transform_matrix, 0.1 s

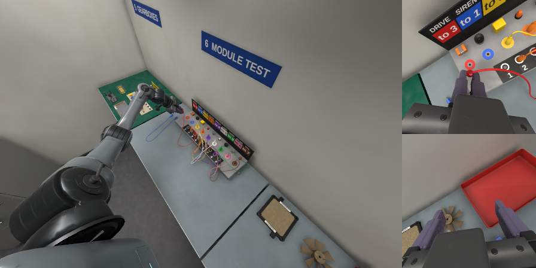R 453 -431 223, 68 -30 -67, -41 -91 0, 94. L 522 656 137, 56 -9 -83, -59 -74 -32, 11. Base. Head 50 55. Camera 206 56 802, 37 45 -82, 77 -64 0
right matrix: 0.614 -0.407 0.676 0.453 -0.270 -0.913 -0.304 -0.431 0.742 0.004 -0.671 0.223; gripper: 0.094
left matrix: 0.586 -0.589 0.556 0.522 -0.665 -0.742 -0.086 0.656 0.463 -0.319 -0.827 0.137; gripper: 0.011
base: 0.000 0.000 0.000
head: 0.881 0.956

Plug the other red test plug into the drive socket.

right matrix: 0.614 -0.406 0.676 0.453 -0.270 -0.914 -0.303 -0.431 0.741 0.003 -0.671 0.223
left matrix: 0.766 -0.399 0.503 0.543 -0.403 -0.909 -0.108 0.659 0.500 -0.120 -0.857 0.118; gripper: 0.000
